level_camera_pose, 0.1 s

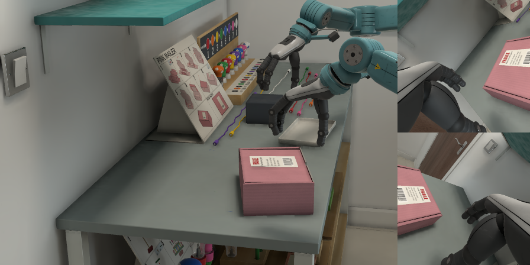R 205 430 1740, -12 99 -7, -86 -14 -48, 80, tips 15 -1 125, 21 95 125, 4 95 125. L 197 431 1319, -12 99 8, 85 14 -51, 80, tips 15 1 124, 21 -94 125, 4 -94 126. Base. Camera 653, -1 30 95, 100 3 0
R551607685488599493414486452080t500500500i500500500m500500500 L549608580488599508585514449080t500500500i500500500m500500500 B500500500

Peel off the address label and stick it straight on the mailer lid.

done
